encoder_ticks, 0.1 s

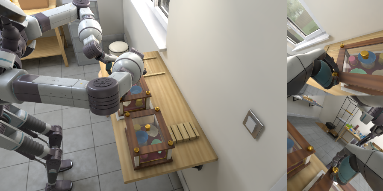R joints 122 33 -108 101 120 -100 -132, 583 -118 167, 0 0 -100, -96 -30 0, 20, tips 21 38 153, 34 78 154, 9 79 154. L joints 114 41 -100 132 52 -105 124, 580 111 169, 0 0 -100, -82 -57 0, 15, tips 22 -39 153, 33 -74 155, 9 -76 154. Torso joints 460. Base. Camera 474 -1040 1067, 19 69 -70, 97 -25 1
3434,2421,822,3194,3419,911,550,20,21,38,153,34,78,154,9,79,154,3347,2518,913,3553,2642,856,3460,15,22,-39,153,33,-74,155,9,-76,154,460,0,0,2048

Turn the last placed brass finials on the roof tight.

3432,2425,825,3192,3427,919,570,16,21,38,154,34,75,154,9,75,154,3351,2527,907,3560,2635,878,3429,1,22,-50,150,33,-70,153,8,-69,151,460,0,0,2048
